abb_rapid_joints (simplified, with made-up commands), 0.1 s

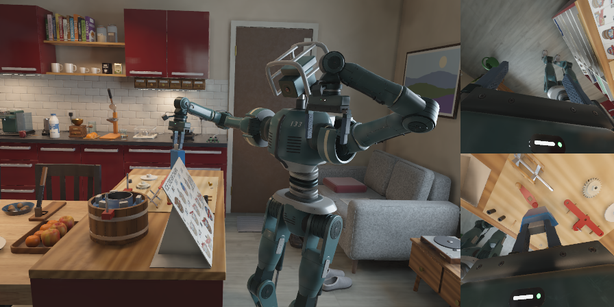R joints 99 101 -79 109 -85 101 -3, 323 -506 265, 14 3 -99, 21 -98 0, 29. L joints 155 67 -117 108 -56 115 -137, 323 339 424, 0 0 -100, 0 -100 0, 110. Torso joints 479. Base. Camera 1154 917 564, -62 -76 -20, -78 63 3
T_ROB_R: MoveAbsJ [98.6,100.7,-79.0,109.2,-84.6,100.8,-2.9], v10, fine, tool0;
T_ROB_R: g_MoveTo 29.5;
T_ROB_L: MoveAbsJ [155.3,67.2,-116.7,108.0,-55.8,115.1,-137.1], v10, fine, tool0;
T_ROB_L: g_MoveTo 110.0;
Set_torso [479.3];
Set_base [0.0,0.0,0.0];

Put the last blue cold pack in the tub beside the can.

T_ROB_R: MoveAbsJ [98.0,91.1,-76.9,105.8,-84.5,102.3,1.9], v400, fine, tool0;
T_ROB_R: g_MoveTo 15.5;
T_ROB_L: MoveAbsJ [155.3,67.3,-116.7,108.0,-55.8,115.1,-137.2], v10, fine, tool0;
Set_base [-0.2,0.1,0.0];
